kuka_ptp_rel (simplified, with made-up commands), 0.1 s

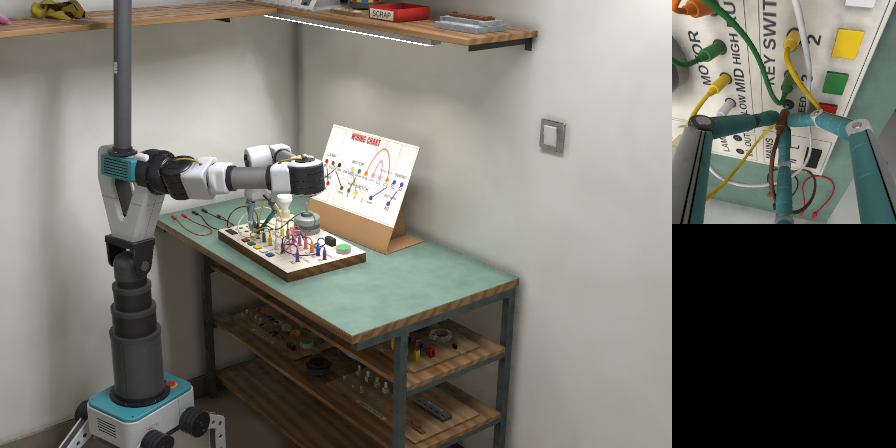R joints 119 75 -114 134 -93 64 104, 411 -182 890, 26 25 -93, -71 71 0, 7, tips 0 -12 199, 6 7 198, -7 4 198. Torso joints 275. Base. Camera -1763 -2047 1935, 77 54 -34, 58 -82 0

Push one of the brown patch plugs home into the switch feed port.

PTP_REL {A1 -0.30, A2 0.00, A3 -0.12, A4 0.13, A5 -0.42, A6 -0.24, A7 0.20}
GRIP(0.0)
